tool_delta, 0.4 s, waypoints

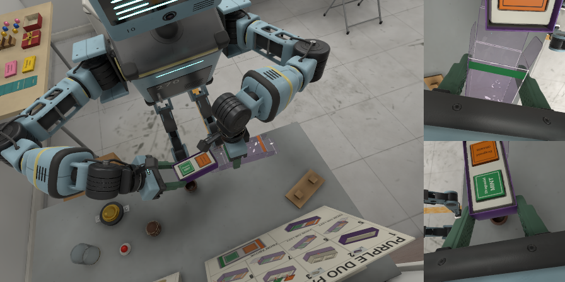R -160 614 269, 62 71 34, 47 2 -88, 57. L 4 630 333, 0 100 0, -28 0 96, 62. Camera 785, -8 85 52, 100 9 0

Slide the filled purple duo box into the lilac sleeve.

R506509511500500500491 L500500500500500500492
